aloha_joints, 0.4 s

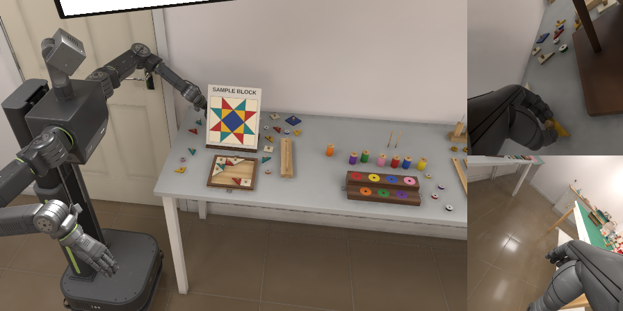R joints 103 114 -89 118 -99 68 -164, 356 -521 220, 0 0 -100, 98 -21 0, 81, tips 13 -10 103, 18 89 104, 3 90 105, -11 90 102, -24 88 86. L joints 93 83 -121 103 42 -45 77, 472 485 22, 0 0 -100, -86 -51 0, 17, tips 13 -25 104, 20 -54 106, 5 -54 106, -8 -34 55, -17 -33 50. Torso joints 738. Base. Camera 845 -1132 1200, -12 75 -65, 99 15 -1
[1.628, 1.455, -2.120, 1.797, 0.736, -0.794, 1.341, 0.21, 0.013, -0.025, 0.104, 0.020, -0.054, 0.106, 0.005, -0.054, 0.106, -0.008, -0.034, 0.055, -0.017, -0.033, 0.050, 1.797, 1.991, -1.551, 2.051, -1.721, 1.191, -2.859, 1.00, 0.013, -0.010, 0.103, 0.018, 0.089, 0.104, 0.003, 0.090, 0.105, -0.011, 0.090, 0.102, -0.024, 0.088, 0.086, 0.738, 0.000, 0.000, 0.000]

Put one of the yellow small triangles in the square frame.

[1.627, 1.452, -2.119, 1.797, 0.733, -0.794, 1.346, 0.13, 0.013, -0.029, 0.104, 0.020, -0.047, 0.105, 0.005, -0.048, 0.105, -0.008, -0.034, 0.055, -0.017, -0.033, 0.050, 1.796, 1.990, -1.552, 2.051, -1.721, 1.191, -2.859, 1.00, 0.013, -0.010, 0.103, 0.018, 0.089, 0.104, 0.003, 0.090, 0.105, -0.011, 0.090, 0.102, -0.024, 0.088, 0.086, 0.738, 0.000, 0.000, 0.000]
